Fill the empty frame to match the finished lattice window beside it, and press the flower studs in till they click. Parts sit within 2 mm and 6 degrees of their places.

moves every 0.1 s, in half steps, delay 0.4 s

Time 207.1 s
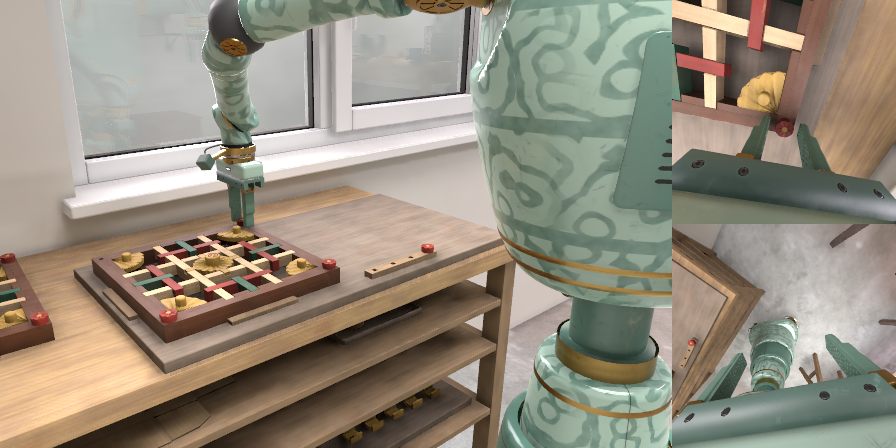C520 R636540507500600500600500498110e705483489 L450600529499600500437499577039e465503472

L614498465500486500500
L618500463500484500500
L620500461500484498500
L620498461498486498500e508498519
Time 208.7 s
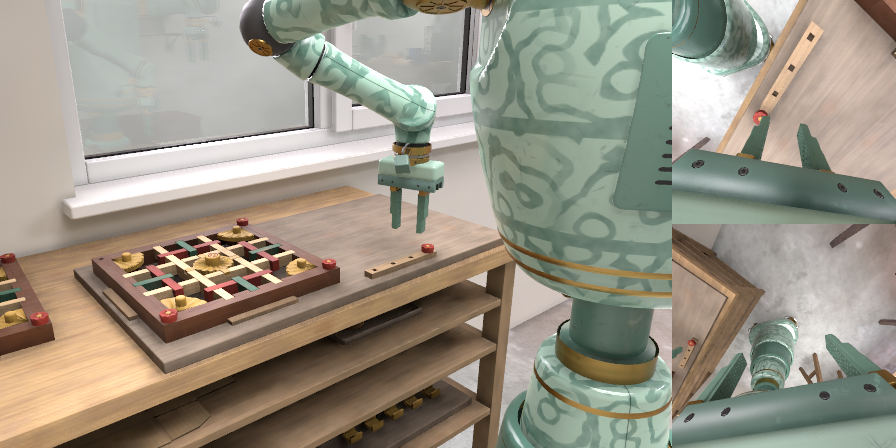C520 R636540507500600500600500498110e705483489 L535596504499600500414499550039e476505486

hold
L500510500
L502522502498500498500
L502526500
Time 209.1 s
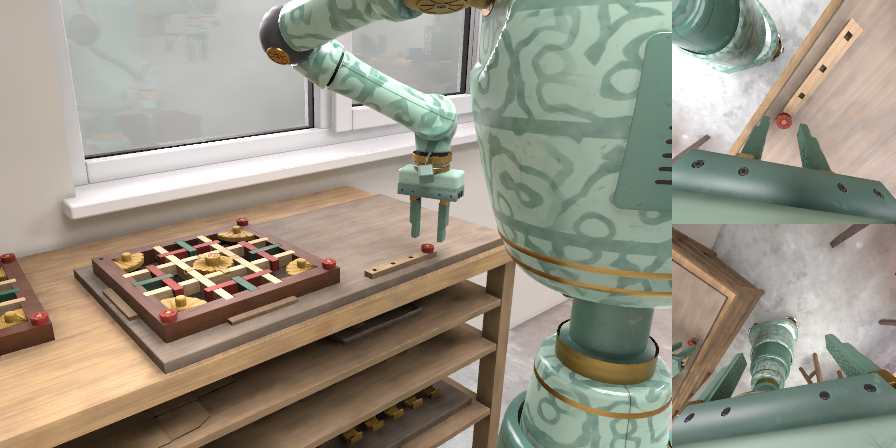C520 R636540507500600500600500498110e705483489 L542600502499600500412499547039e481508490

L500522500
L500514498
L500508500500500500461
hold
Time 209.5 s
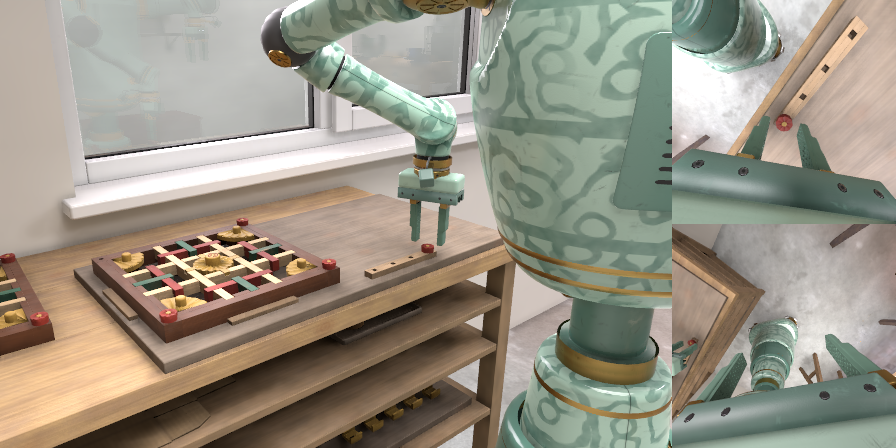C520 R636540507500600500600500498110e705483489 L542602502500600500412500547039e482510490

hold
hold
L500496498
L500488500
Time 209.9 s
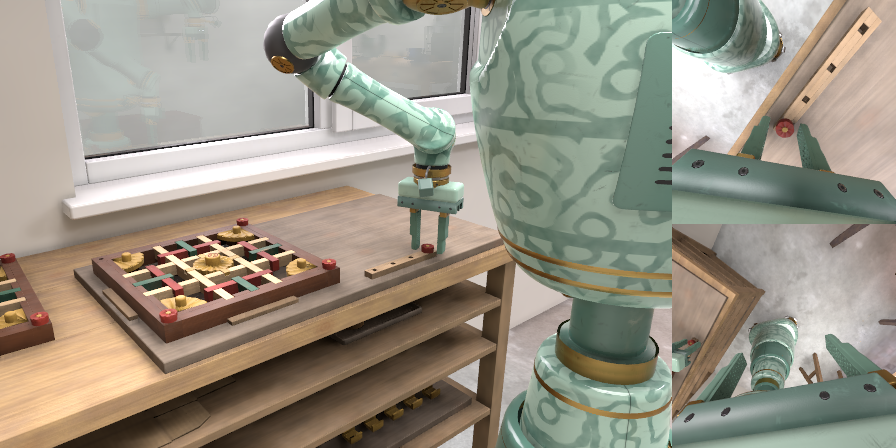C520 R636540507500600500600500498110e705483489 L542606503500600500412500547034e483512490

L498474500
L494460497
L484452496
L456452496
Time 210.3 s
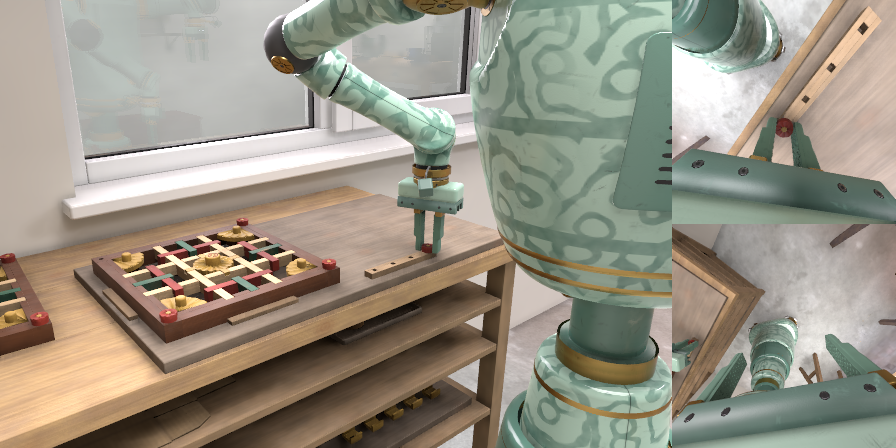C520 R636540507500600500600500498110e705483489 L542606503500600500412500547022e483512490

L425460491
L397476486
L381492485
L377500486
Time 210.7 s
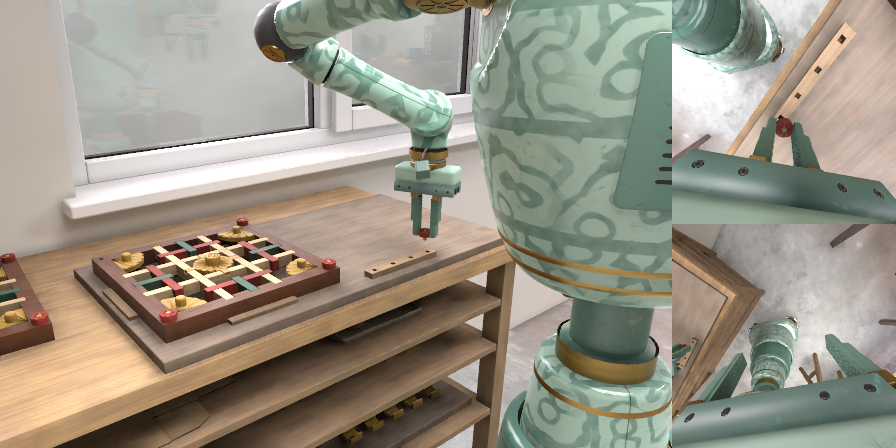C520 R636540507500600500600500498110e705483489 L540597502500600500412500547022e479507489

L375500486
L375500486
L375500484
L375500486
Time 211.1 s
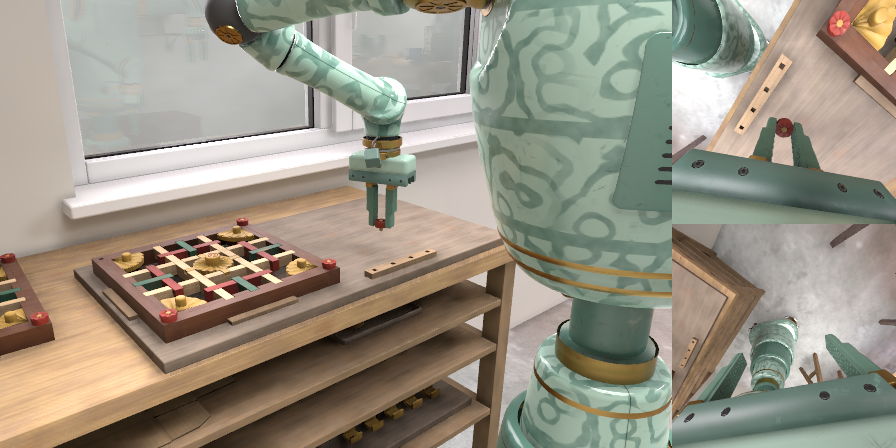C520 R636540507500600500600500498110e705483489 L516592499501600500412501547022e464500472

L375500486
L375500486
L375500486
L375500486
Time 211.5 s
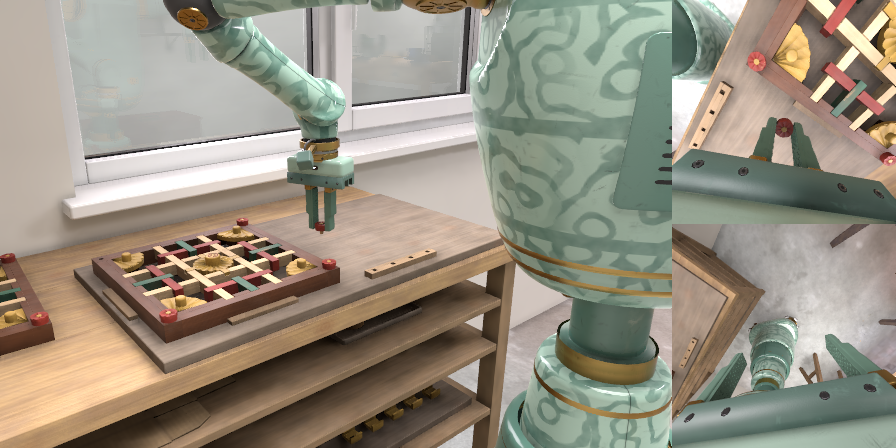C520 R636540507500600500600500498110e705483489 L489592496500600499412501547022e455494451

L375500486502502502500
L375500486
L373500486
L373502488
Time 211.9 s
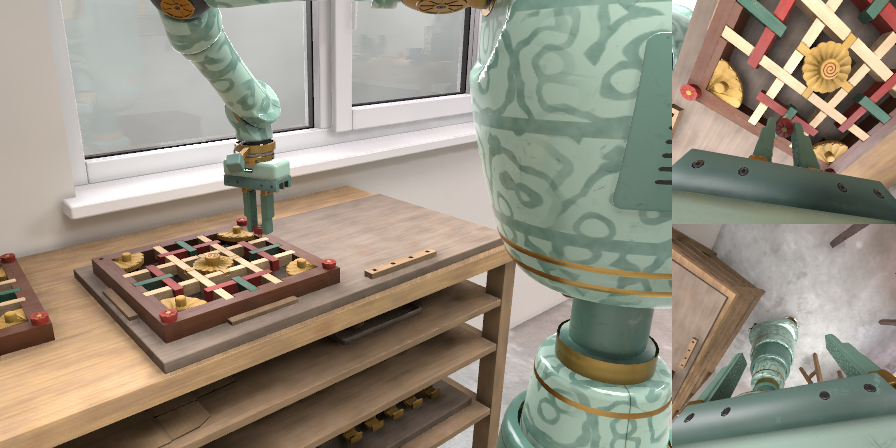C520 R636540507500600500600500498110e705483489 L461592492500600499412500547022e453491439

L377502488500500500500
L385500487
L401500488
L434502492
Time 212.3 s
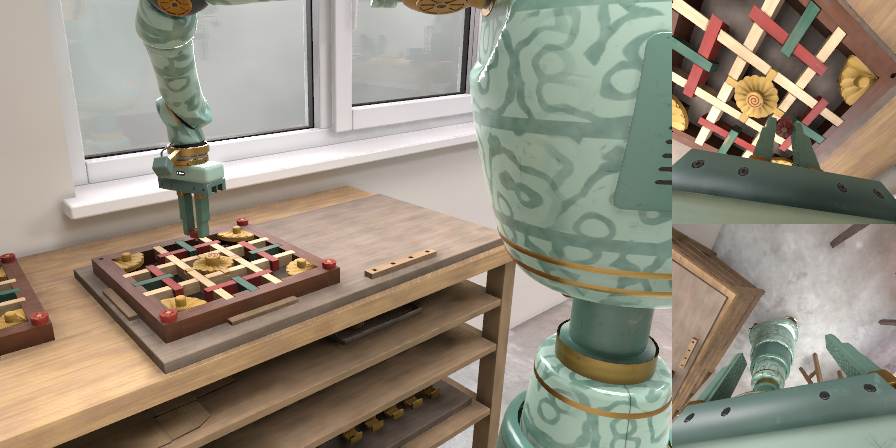C520 R636540507500600500600500498110e705483489 L433592488500600500412500548022e453490436

L466502497
hold
L498500500
hold
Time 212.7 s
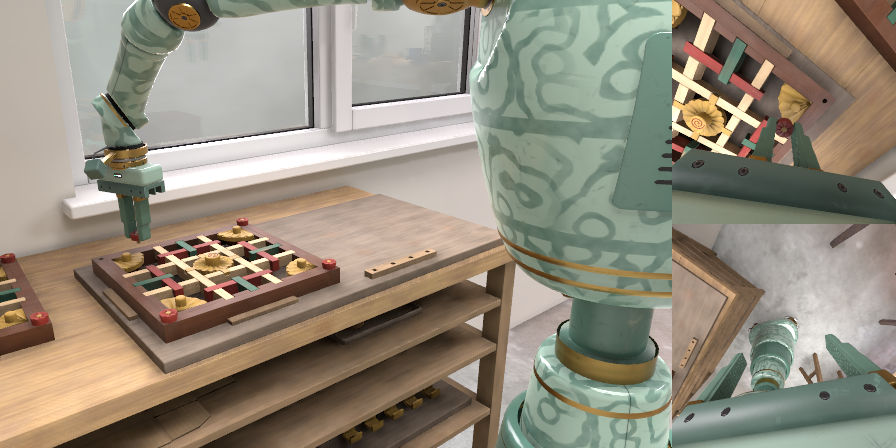C520 R636540507500600500600500498110e705483489 L410592486500600500412500547022e454495445

hold
hold
hold
L502500500
L504500500
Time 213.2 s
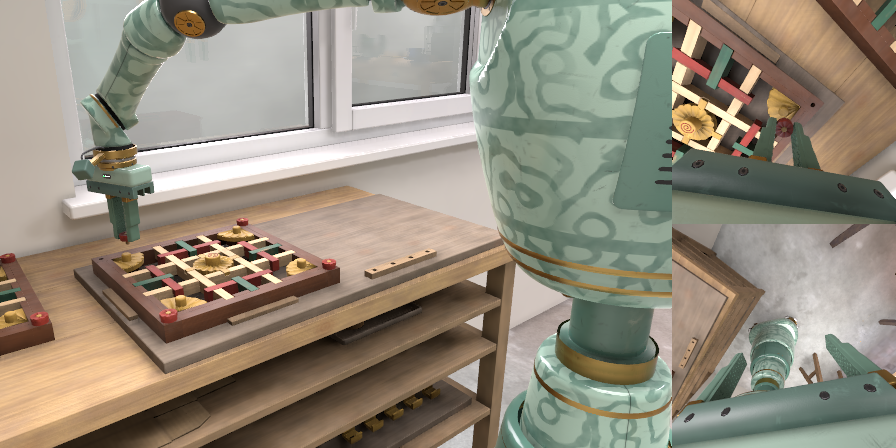C520 R636540507500600500600500498110e705483489 L407592485499600500412499548022e455497449

hold
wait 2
L500498498
hold
R500498498e502506502 L500496500e497500492
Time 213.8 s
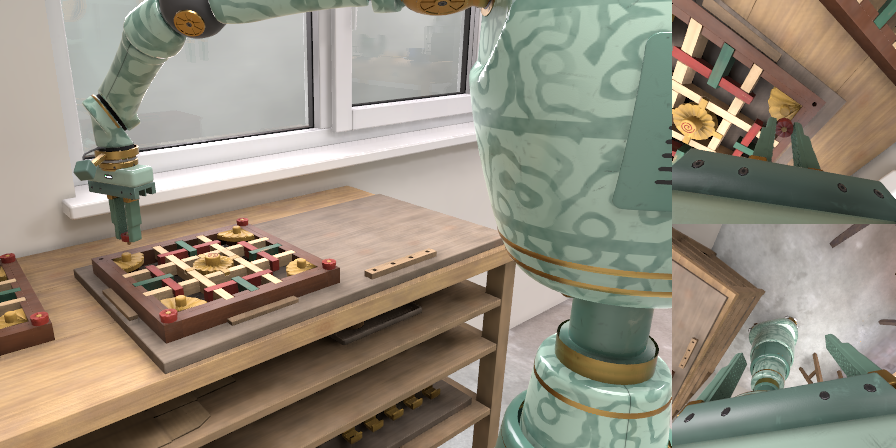C520 R636540507500600500600500498110e705483489 L408592486499600500412500548022e455497449

Re502512504 Le493506485
Re502514504 Le494512479
R500496500e502514504 Le494514477
Re501516506 Le494518475
Re501520506 L500498500e497522474
R502500500e501520506 Le496526476
